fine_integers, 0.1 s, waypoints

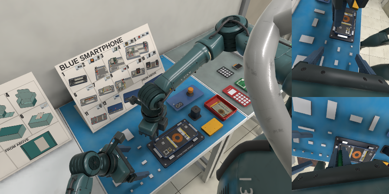R 408 -98 885, 0 0 -100, 20 -98 0, 12. L 403 9 867, -16 -62 -76, -97 26 0, 100. Base. Camera 151 191 1525, 46 -48 -75, -77 -64 -7
40796,-9811,88454,31231,3181,14,1225,40288,929,86693,15418,-20055,5639,9986,0,0,0

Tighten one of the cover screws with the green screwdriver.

40908,-9928,88262,30967,-5145,4,0,40314,923,86680,15420,-20045,5623,9986,-50,-30,-2
